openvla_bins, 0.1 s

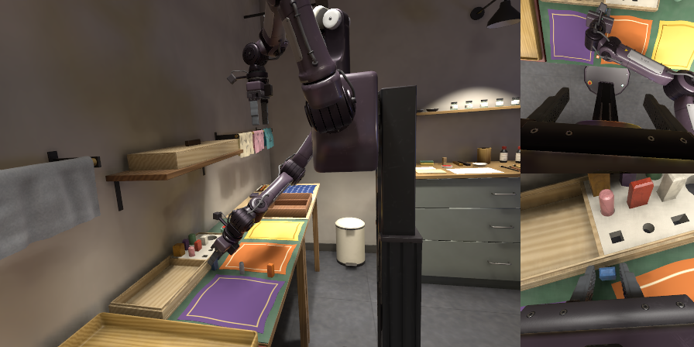R -167 314 1086, -51 75 42, 45 -18 87, 34. L 1 -174 979, 8 98 17, 27 -18 95, 110. Base. Camera 519, -7 -98 -17

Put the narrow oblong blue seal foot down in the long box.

128 128 128 128 128 128 7 128 128 128 128 128 128 255 128 128 128
